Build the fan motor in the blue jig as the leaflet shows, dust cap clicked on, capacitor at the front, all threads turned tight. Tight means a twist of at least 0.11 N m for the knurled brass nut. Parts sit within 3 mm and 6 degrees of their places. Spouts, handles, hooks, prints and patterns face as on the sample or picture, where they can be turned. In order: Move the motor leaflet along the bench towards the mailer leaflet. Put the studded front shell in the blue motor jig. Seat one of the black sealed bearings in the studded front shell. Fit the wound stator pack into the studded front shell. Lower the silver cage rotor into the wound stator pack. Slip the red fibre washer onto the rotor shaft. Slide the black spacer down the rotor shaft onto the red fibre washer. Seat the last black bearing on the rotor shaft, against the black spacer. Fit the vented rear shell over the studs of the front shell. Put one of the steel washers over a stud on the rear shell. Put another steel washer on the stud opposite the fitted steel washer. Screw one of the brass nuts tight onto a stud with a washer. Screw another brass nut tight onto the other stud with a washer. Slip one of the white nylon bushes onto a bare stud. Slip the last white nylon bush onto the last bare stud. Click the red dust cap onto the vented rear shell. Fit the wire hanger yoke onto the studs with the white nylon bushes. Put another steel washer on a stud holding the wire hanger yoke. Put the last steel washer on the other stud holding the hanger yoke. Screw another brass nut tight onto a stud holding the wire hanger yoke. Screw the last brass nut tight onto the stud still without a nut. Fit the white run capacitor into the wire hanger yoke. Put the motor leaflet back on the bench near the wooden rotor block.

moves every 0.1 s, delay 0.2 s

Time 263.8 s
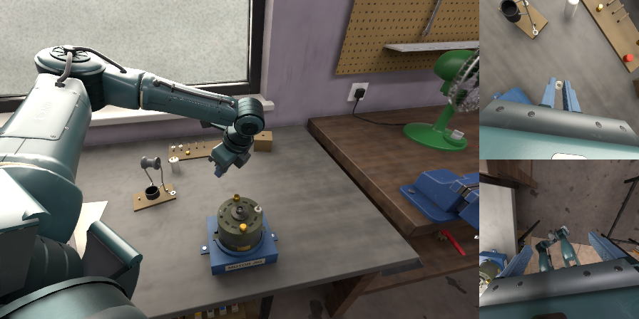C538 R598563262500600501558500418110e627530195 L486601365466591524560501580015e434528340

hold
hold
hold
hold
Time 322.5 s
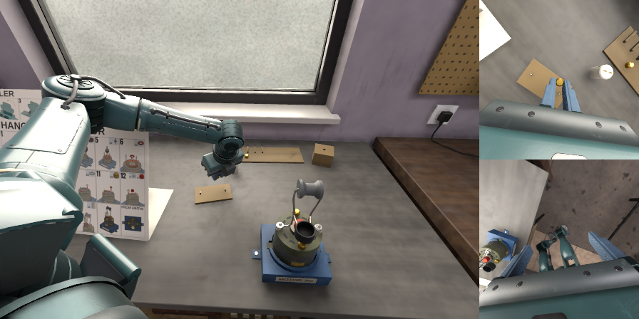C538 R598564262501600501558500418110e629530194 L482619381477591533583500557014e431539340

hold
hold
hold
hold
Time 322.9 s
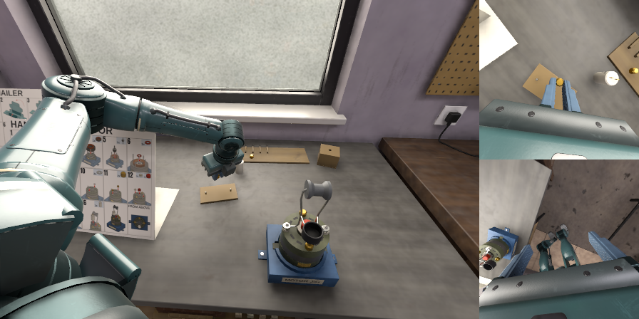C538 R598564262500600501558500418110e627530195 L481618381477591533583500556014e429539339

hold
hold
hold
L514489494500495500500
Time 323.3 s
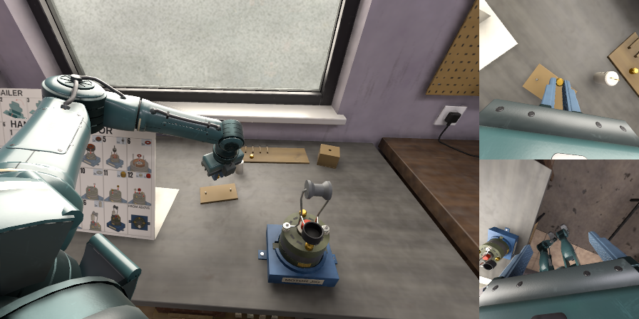C538 R598564262500600501558500418110e627530195 L482618381477591533582500557014e429539339

L529477487500489500500
L539469482500486500500
L541467480500484500500
L541466479500483500500e540484505
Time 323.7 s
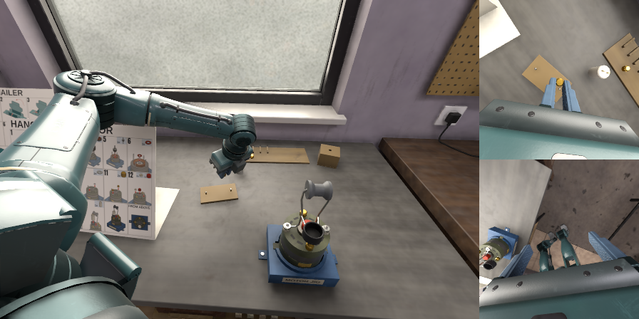C538 R598564262500600501558500418110e627530195 L489612377474591531576500565014e434538341

L541465478500483500500
L540466476500483500500
L539466474499483500500
L537466472500483500500
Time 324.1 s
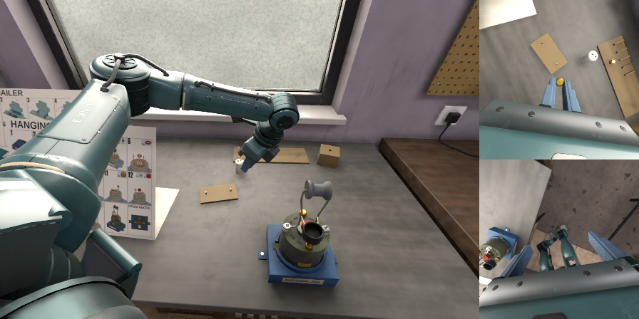C538 R598564262500600501558500418110e627530195 L506598368467591524559500581014e450532343

L536465471500483500500e539479491
L536465469500483500500e540468485
L535466468500483500500e539466481
L534467465500483500500e537470479
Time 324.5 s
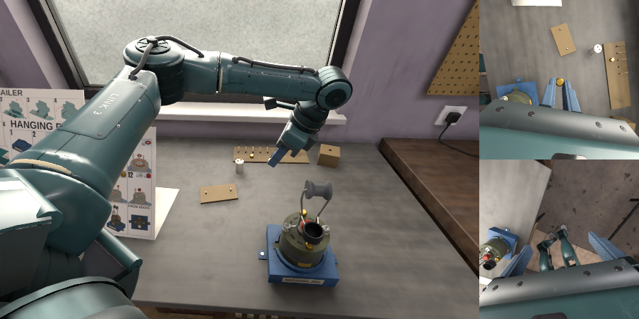C538 R598564262500600501558500418110e627530195 L522583356462591515537500593014e467525341

L532469463500482500500e535471476
L532472459500481499500e533475475
L531477456500481499500e529485478
L529487453499481500500e527495481
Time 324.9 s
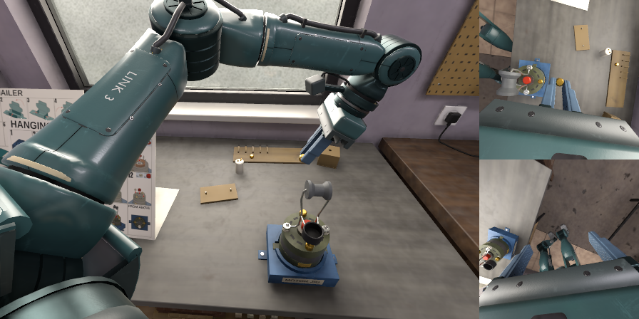C538 R598564262500600501558500418110e627530195 L536570342459591505512500599014e483512332

L526499455499482500500e524501485
L519514466500486500500e518506492
L511526482500492500500e510511499
L504534493e505515504
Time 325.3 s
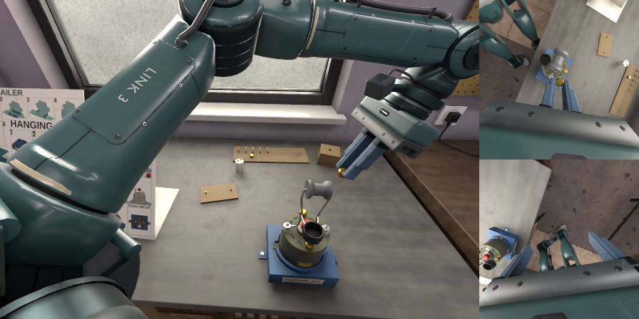C538 R598564262500600501558500418110e627530195 L548566323459591494485500599014e495508324

L501536498e502517506
L500536500e502517506
L500536501e504516504
L500535501e504515503
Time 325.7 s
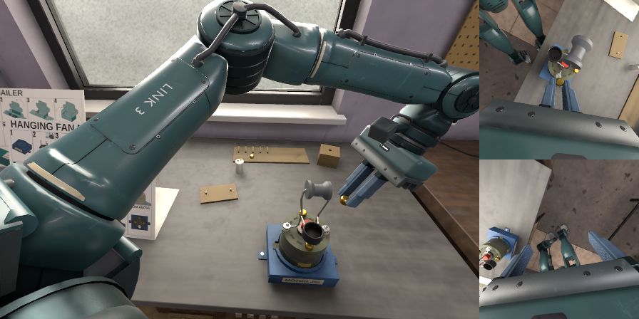C538 R598564262500600501558500418110e627530195 L550580320459591492481500598014e498514325

L500532500
L500519500500499499500
L500507500
hold
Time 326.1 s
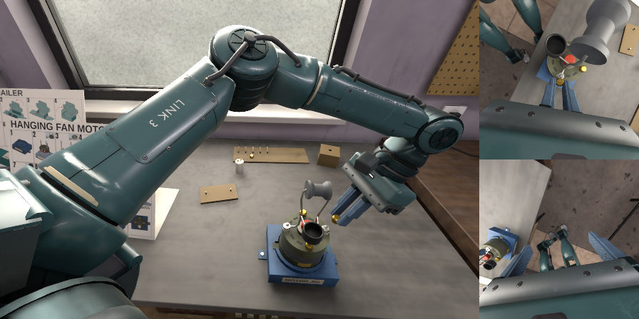C538 R598564262500600501558500418110e627530195 L550594320459591492481500598014e500521326

hold
L494501501
L489504501
L491506501
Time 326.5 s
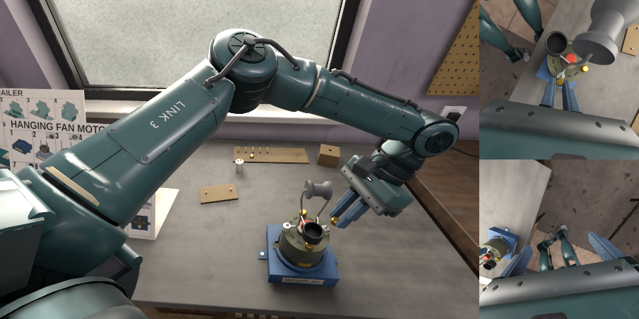C538 R598564262500600501558500418110e627530195 L549594320460591491480500598014e500522327

L496507500
L499507500
L500506500
L500504500
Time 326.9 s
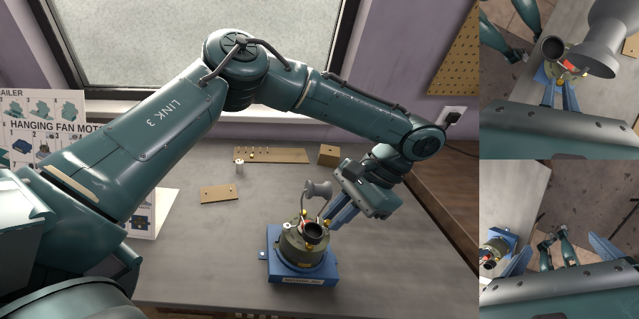C538 R598564262500600501558500418110e627530195 L546597320460591491480500598014e497522328

hold
hold
L500501500500525500500e505495495
L500501499500549500500
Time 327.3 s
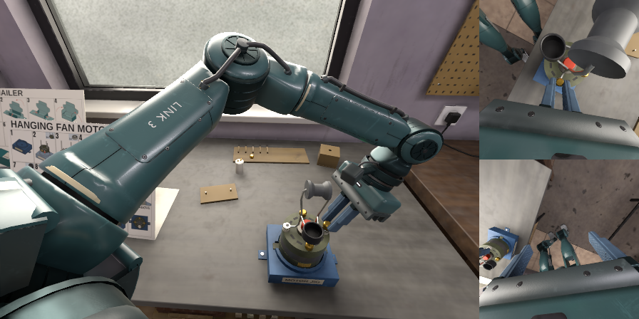C538 R598564262500600501558500418110e627530195 L546598320460591491480500598014e498523329

L499500499500560500500e503488494
L499500499500560500500
L499500499500560501500
L499500499500551501510e488488503
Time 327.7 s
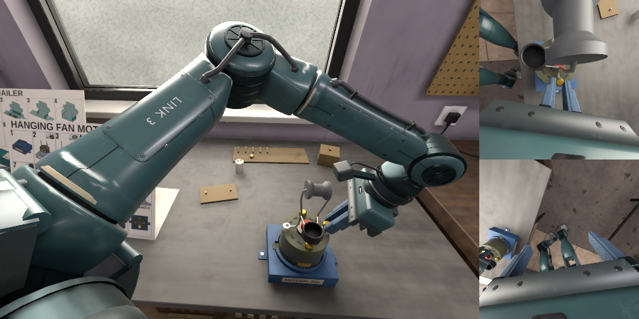C538 R598565262500600501558500418110e627530195 L546598320464591518545500589014e499520327

L499500500499513501507
L500500501499469500500
L502501501499446500500e512513497
L501501500500442500500
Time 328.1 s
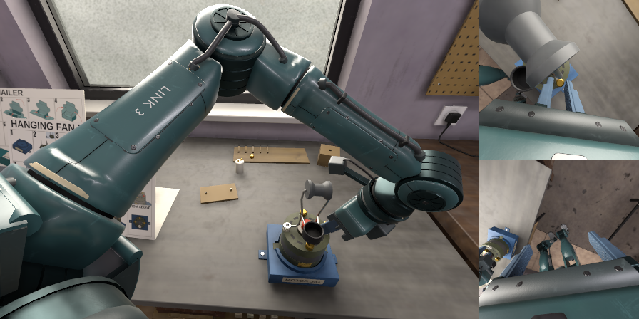C538 R598564262500600501558500418110e627530195 L546598320474591531578500563021e496516327

L500500500500441501500e503512502
L500500501500441500500
L500500502500443500500e490507509
L499500501500442500500
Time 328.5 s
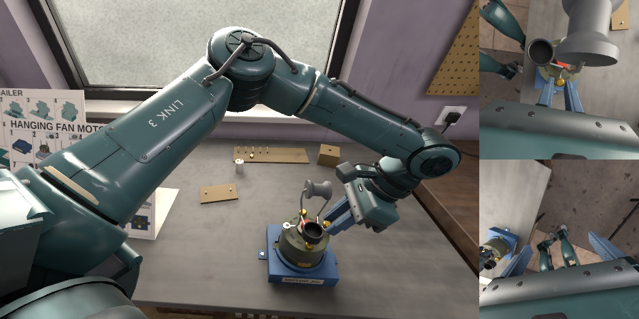C538 R598564262500600501558500418110e627530195 L546598320459591502505501600021e499522327

L499500501500442500500e478501514
L499500501500450500479
L500500501500489500500
L501500499500532500500e516500491
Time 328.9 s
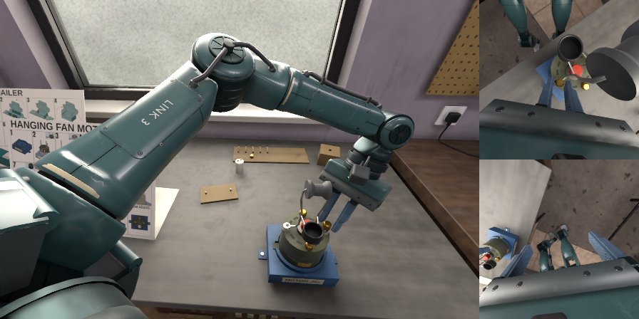C538 R598564262500600501558500418110e627530195 L546598320471591471430500571021e493524332

L501500498500554500500
L501500498500558500500e520496486
L500500498500559500500
L500500498500559500500e508490491
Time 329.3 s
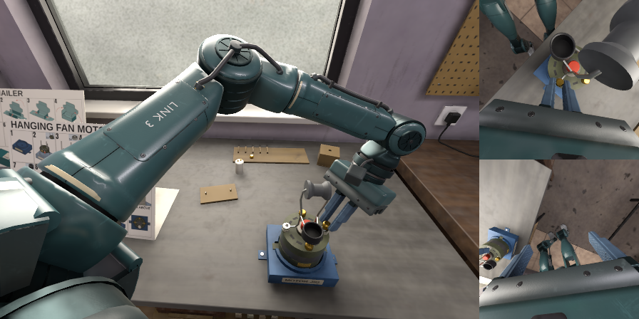C538 R598565262500600501558500418110e627530195 L546598320462591485464501593015e495524330

L500500498500560500500
L500501499500559500500e497487497
L499501499500559501500
L499501499500551501510
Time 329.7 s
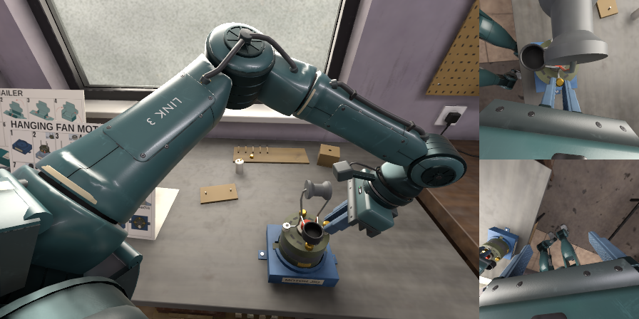C538 R598564262500600501558500418110e627530195 L546598320464591518546500589015e499520327

L500500500500512500507
L500500500499469500500e508506497
L501500501499446500500
L501500501500441501500e509512498
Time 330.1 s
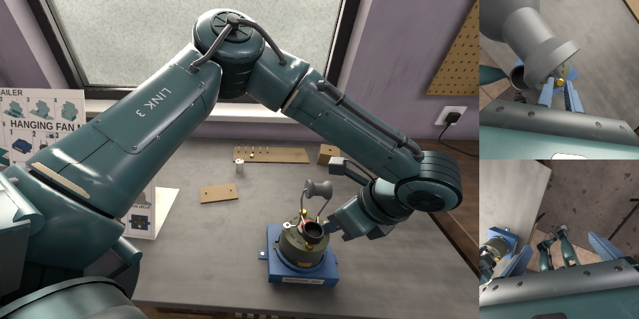C538 R598564262500600501558500418110e627530195 L546598320475591532578500562022e496517328

L500500501500442500500
L500500501500442500500e497510506
L500500501500442500500
L500500501500442500500e484504512
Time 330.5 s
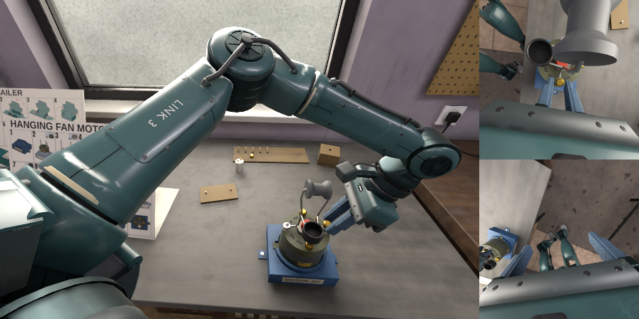C538 R598564262500600501558500418110e627530195 L546598320459591502506501600022e499522327

L499500501500442500500
L499500501500451500479e477497512
L499500500500489500500
L501499500501531500500
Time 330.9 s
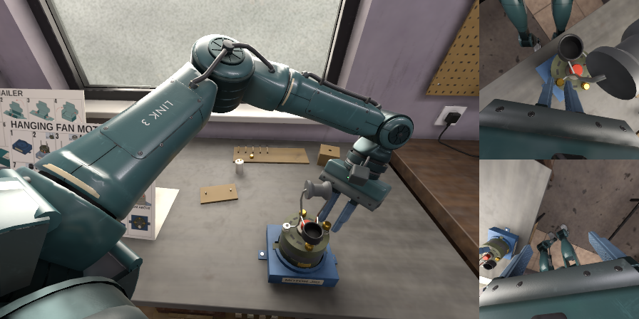C538 R598565262500600501558500418110e627530195 L546598320471591471430500571021e493524332

L501500499501554500500e524499486
L501500498500559500500
L501500498500559500500
L501500498500560501500e510491490
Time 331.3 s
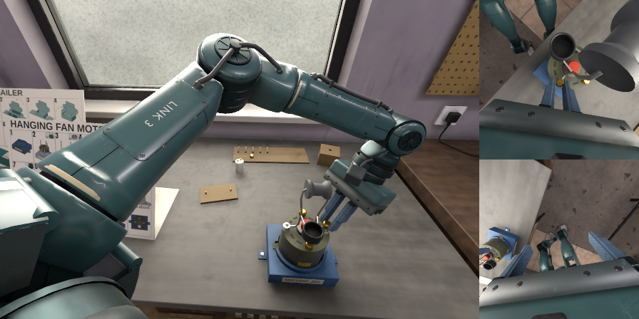C538 R598564262500600501558500418110e627530195 L546598320462591485464500593015e495524330

L500500498500560500500
L500500499500559500500
L500500499500560500500e491487501
L500500499500552501510
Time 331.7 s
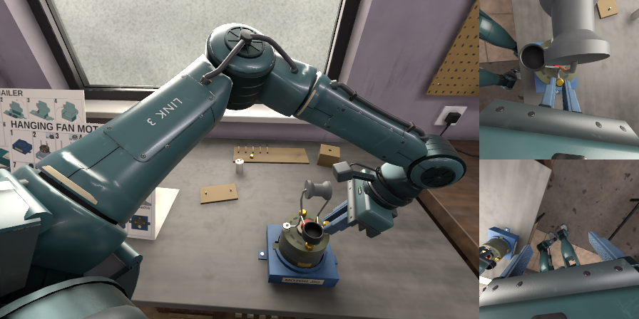C538 R598564262500600501558500418110e627530195 L546598320464591518545500589015e499521327

L500500499500512501507
L501500500499468500500e509507497
L501500501499446500500
L500500501500442500500
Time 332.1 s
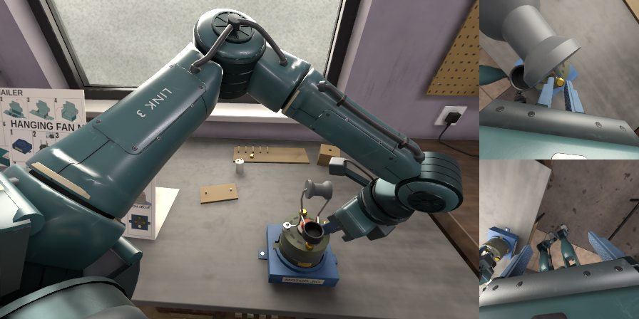C538 R598564262500600501558500418110e627530195 L546598320474591532578500563022e496517328

L500500501500442500500e503511502
L500500501500443500500
L500500501500442500500
L499500501500442500500e484504512
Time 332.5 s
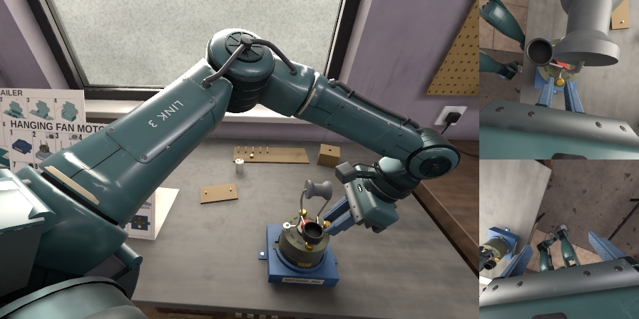C538 R598564262500600501558500418110e627530195 L547598320459591502506501600022e499522327

L499499502500443500500
L499499501500450500479
L500500500500489500500e495500503
L501501499500531500500
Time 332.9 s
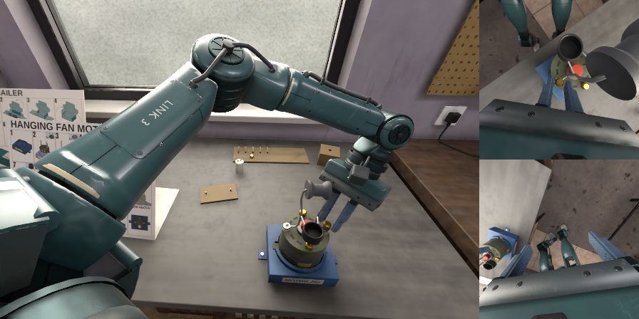C538 R598564262500600501558500418110e627530195 L546598321471591471430500572022e493524332

L501501499500553500500e525498485
L501501498500558500500
L501501498500559500500
L501501498500560500500e507492492
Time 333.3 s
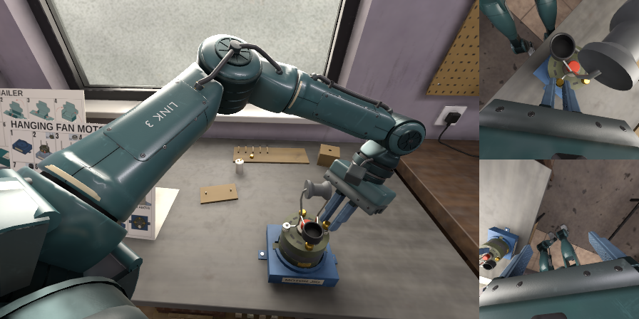C538 R598564262500600501558500418110e627530195 L546598320462591484464501593014e495524331

L500501498500560500500
L500501498500559500500e496487498
L500501499500558500500
L500501499500551501510
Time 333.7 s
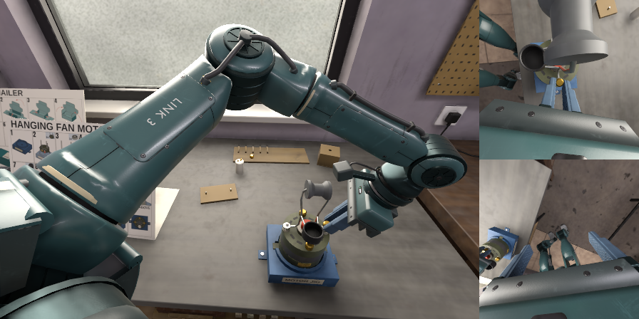C538 R598564262500600501558500418110e627530195 L546598320464591519546500589014e499521327

L500501499499513501507e497497501
L501500500499470500500
L502500501500447500500
L501500501500442500500e508512499
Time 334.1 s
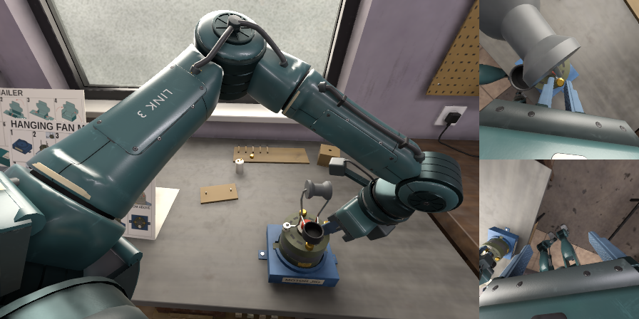C538 R598564262500600501558500418110e627530195 L546598320474591531577501564021e496517328

L500500501500442500500
L499499501500443500500
L499500501500443500500e489507509
L499500502500442500500
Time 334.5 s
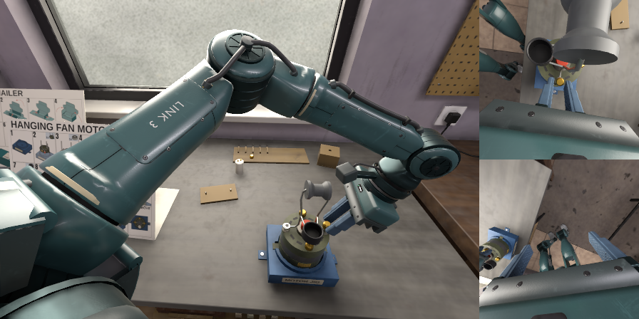C538 R598565262500600501558500418110e627530195 L547598320459591502506501600021e499522327

L499500502501443500500e478499513
L500500501500446500500
L500500500500465500500
L500500500
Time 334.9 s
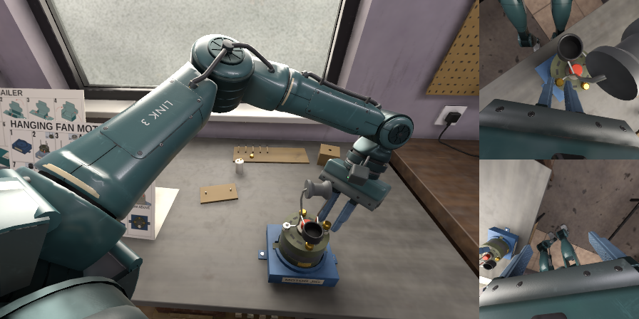C538 R598564262500600501558500418110e627530195 L546598320471591471430500572021e493524332

hold
hold
L500500500500524500479e514500493
L500500500500547500500
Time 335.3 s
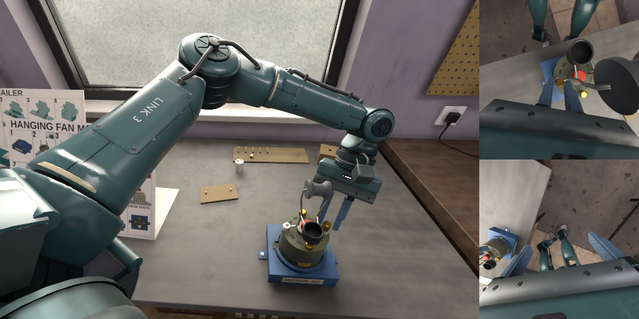C538 R598564262500600501558500418110e627530195 L546598320477591466417500555021e488524334

L501500498500557500500e526500485
L500501499500557500500
L500501498500559500500e513494489
L500501498500559500500
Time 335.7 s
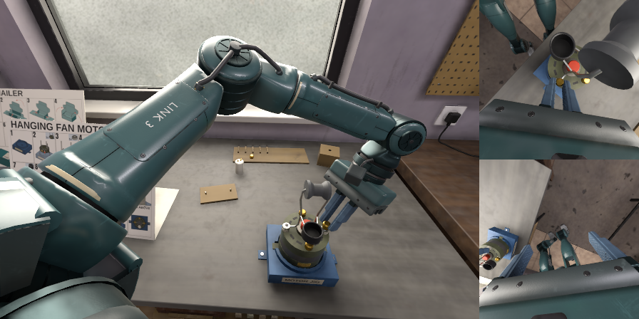C538 R598564262500600501558500418110e627530195 L546598320462591485465500594014e495524331

L500501499500558500500e502489495
L499501499500557500500
L499501499499557500500e491486501
L499501499499549501510
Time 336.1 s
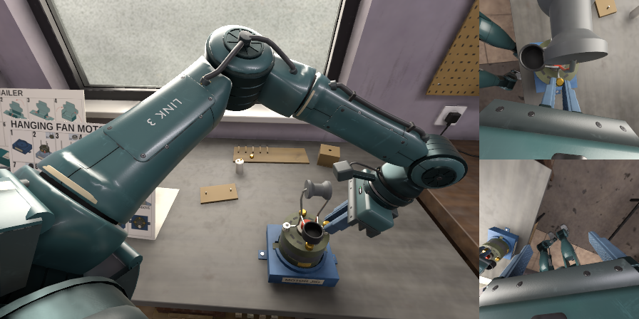C538 R598564262500600501558500418110e627530195 L546598320464591519547500588014e499521327

L500501500499511501507
L501500501499468500500
L501500501500445500500e512511496
L500500500500441500500
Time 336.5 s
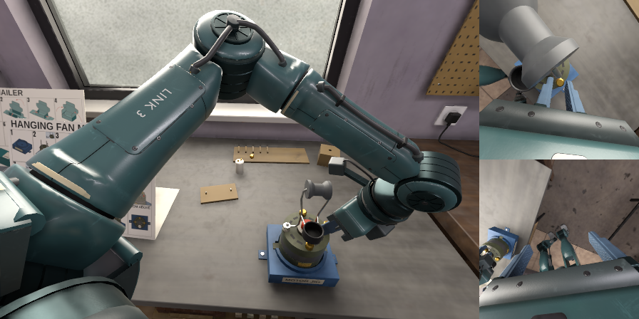C538 R598564262500600501558500418110e627530195 L546598320474591531578501562021e496517328

L500499500500442500500
L500500501500442500500e496510506
L500500502500442500500
L500500502500442500500e484503511
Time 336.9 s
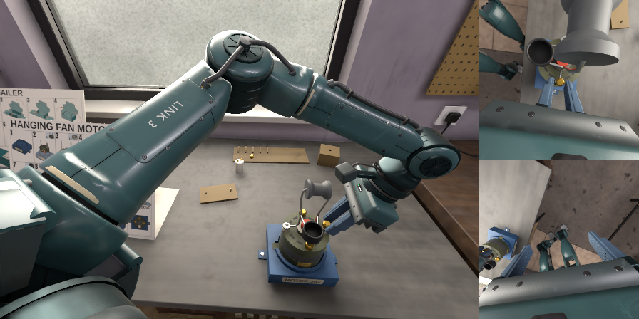C538 R598564262500600501558500418110e627530195 L546598320459591502506501600021e499522328

L499500501500443500500
L499500501500450500479
L499500500500489500500e494499503
L500500499500531500500
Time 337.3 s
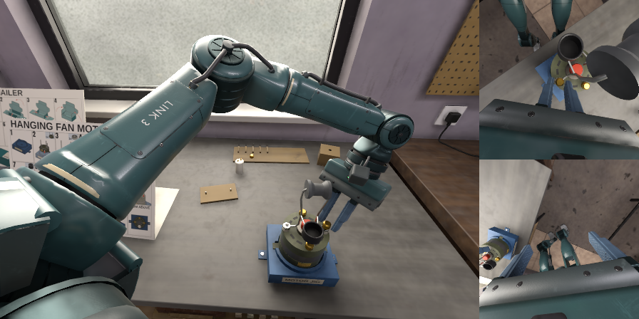C538 R598564262500600501558500418110e627530195 L546598320471591471431500572021e493524332

L501500498500554500500e524499486
L501500498500559500500
L500500498500559500500e515493488
L500500499500559500500
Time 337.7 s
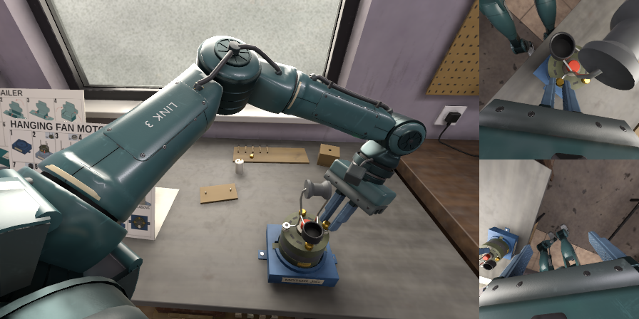C538 R598564262500600501558500418110e627530195 L546598320462591485465501594015e495524331

L500500499500559501500e502489495
L500500499500558501500
L499500499500558500500e491486501
L499500499500549500510
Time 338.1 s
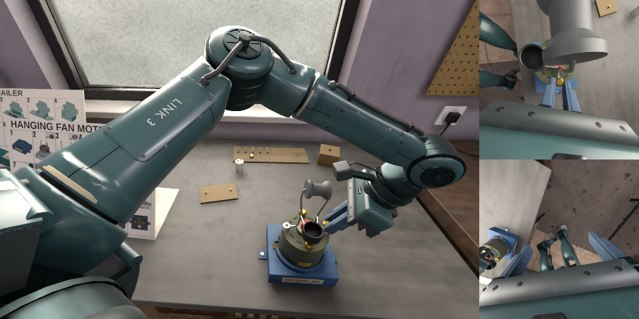C538 R598564262500600501558500418110e627530195 L546598320464591519547501588015e499521327

L500500500500510500506
L501500500499469500500
L501500501499446500500e512513497
L501500501500442501500
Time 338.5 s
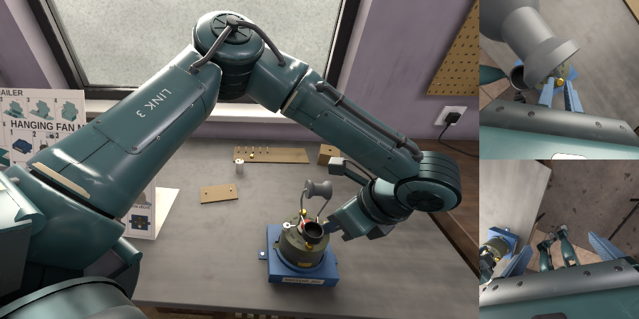C538 R598564262500600501558500418110e627530195 L546598320475591531578500563021e496517328

L500500501500441500500e503509501
L500500501500442500500
L499500502500442500500
L499501501500442500500e484505512
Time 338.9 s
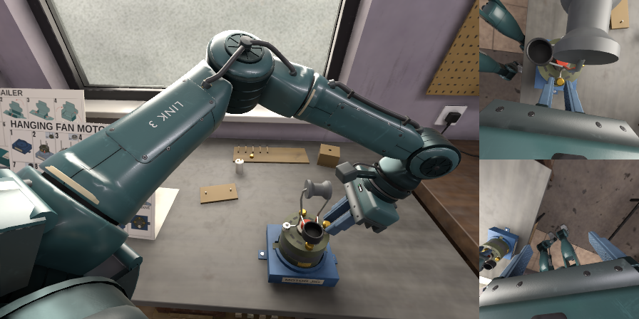C538 R598564262500600501558500418110e627530195 L546598320460591502506500600021e499522327

L499500501500442500500
L500499501500450500479
L500500500500489500500e495500503
L500500499500531500500
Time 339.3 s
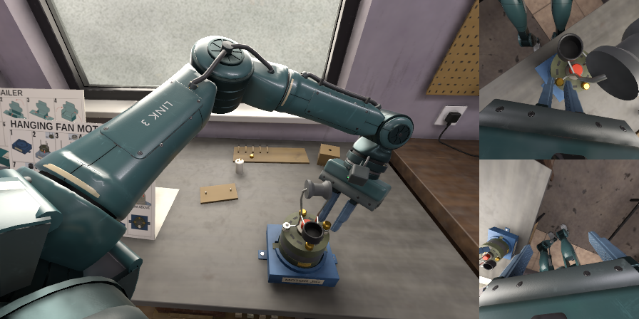C538 R598564262500600501558500418110e627530195 L546598321471591471430500572020e492525332

L501500498501554500500e523498486
L501501498500558500500
L500501498500559500500e515493488
L500501499500558500500
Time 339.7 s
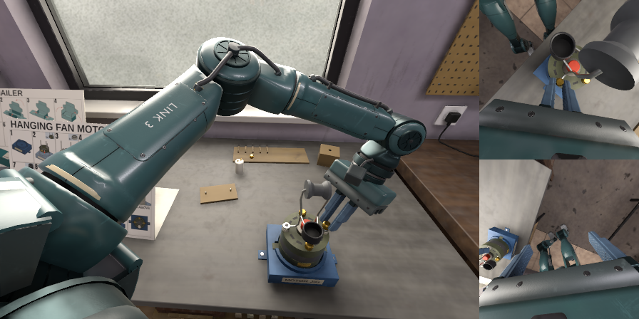C538 R598564262500600501558500418110e627530195 L546598320462591486465500594014e495525331

L499501499500558500500e502488495
L499501499500558501500
L499501499500559501500
L499501499499550501510e488489504
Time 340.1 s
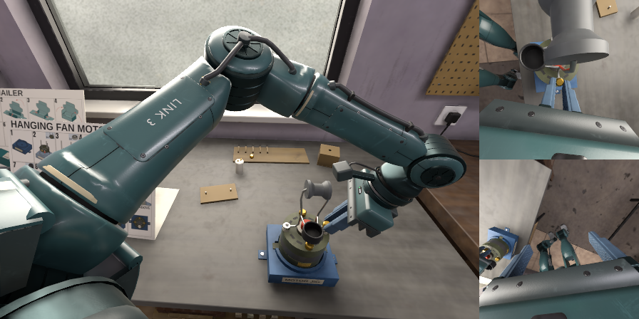C538 R598564262500600501558500418110e627530195 L546598320464591519547500588014e498521327

L500501500499511500507
L500500501499468500500
L501500501499446500500e511512497
L501500501500441500500
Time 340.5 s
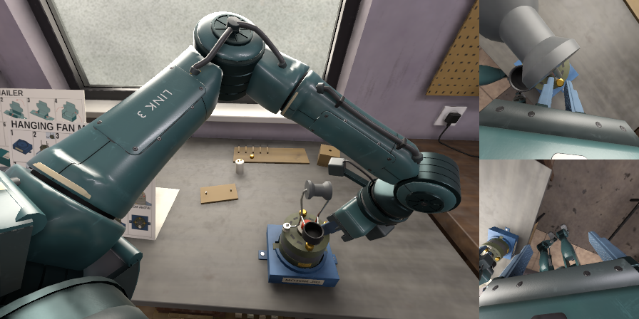C538 R598564262500600501558500418110e627530195 L546599320475591531578500562021e496518328

L500500500500442500500
L500499501500442500500e497509505
L500500502500442500500
L500500501500443500500
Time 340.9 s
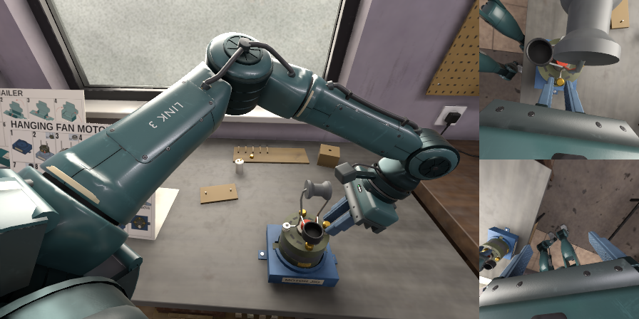C538 R598564262500600501558500418110e627530195 L546598320460591502506501600021e499523328

L499500501500442500500e477501514
L499500501500450500479
L500500500500489500500
L500500499500531500500e515501492
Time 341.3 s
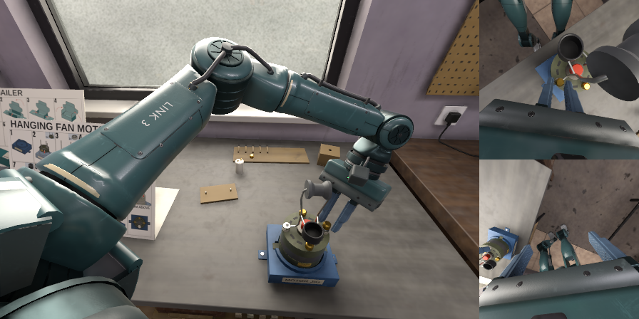C538 R598564262500600501558500418110e627530195 L546598321471591472431500572021e492525332

L501500499500554500500
L501500499500559500500e521496486
L500500498500559500500
L500500498500560500500e509490491
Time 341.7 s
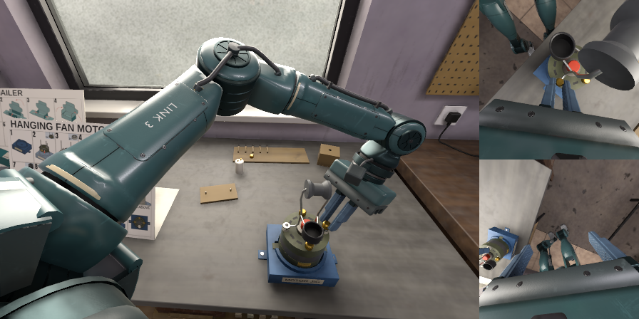C538 R598564262500600501558500418110e627530195 L546598320462591485464501593014e495525331

L500500499500560501500
L500500499500558500500e497488498
L499500499500558500500
L499500499500550500510
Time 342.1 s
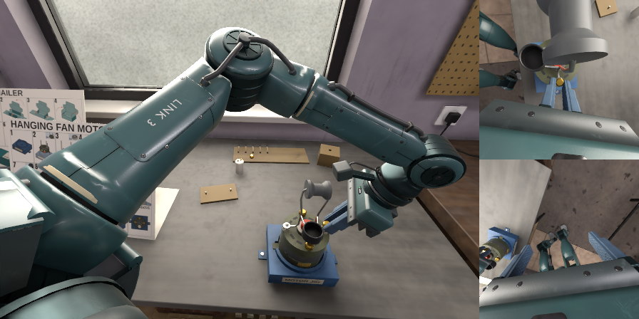C538 R598564262500600501558500418110e627530195 L546598320464591519547501588014e499522327

L500500500500511501507e498497500
L501500500500469501500
L502500501500446500500
L501501501500441500500e507512499
